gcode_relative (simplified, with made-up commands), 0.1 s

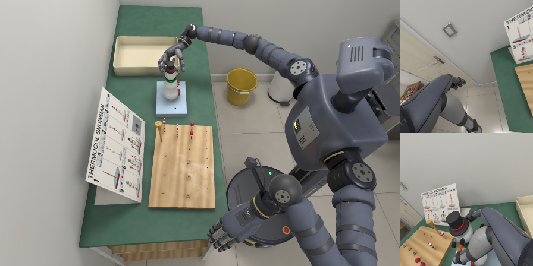R 581 -463 211, 1 85 -52, 100 -1 0, 85, tips 15 -4 124, 23 96 127, 6 97 126, -10 40 65, -21 38 58. L 462 315 349, 0 0 -100, -92 -38 0, 96, tips 15 12 123, 21 -106 124, 4 -106 125, -13 -107 122, -28 -104 102. Base. Camera 619 469 1090, -12 -53 -84, -99 11 7

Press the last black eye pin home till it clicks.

T1 G91 G1 X0.2 Y4.9 Z0.3 A0.0 B0.0 C0.4 S85.5
T1 M100 (little) -0.5 1.1 1.0
